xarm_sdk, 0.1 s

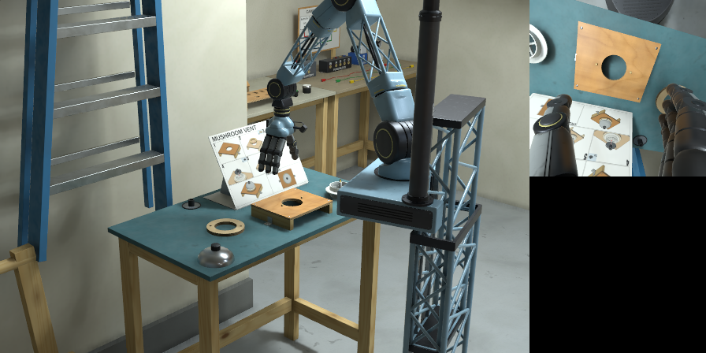R 588 -226 1070, -1 0 -100, 10 99 0, 152, tips 0 -92 176, 30 90 178, 0 90 178, -30 90 178. Camera -635 2193 1989, 44 -83 -34, -88 -47 0
arm.set_servo_cartesian([588.1, -226.5, 1070.3, 179.8, -0.4, 174.2])
arm.set_gripper_position(850)
arm.move_thumb(0.0, -92.4, 176.0)
arm.move_index(30.3, 90.2, 178.2)
arm.move_middle(0.0, 90.2, 178.2)
arm.move_ring(-30.3, 90.2, 178.2)

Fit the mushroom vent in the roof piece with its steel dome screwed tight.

arm.set_servo_cartesian([608.9, -182.6, 1045.2, 179.8, -0.4, 172.7])
arm.move_thumb(0.0, -92.3, 176.1)
arm.move_ring(-30.3, 90.1, 178.2)
